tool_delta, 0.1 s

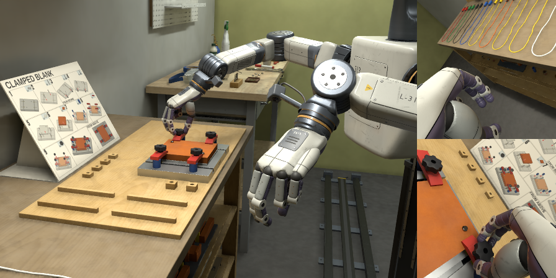R -81 409 1459, -3 100 -1, -95 -3 -30, 24, tips 14 28 124, 26 65 125, 6 67 125, -11 43 56, -22 42 51. L 111 328 703, -4 100 -1, 73 4 68, 32, tips 15 -23 124, 23 -70 126, 6 -70 125, -10 -40 66, -22 -39 59. Base. Camera 494, 1 29 96, 100 -3 0

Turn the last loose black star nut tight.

R500500499500500509485t511540481i495477490m499480491r500500500l500500500 L500500500500500500499t500500500m500500500r500500500l500500499 B500500500
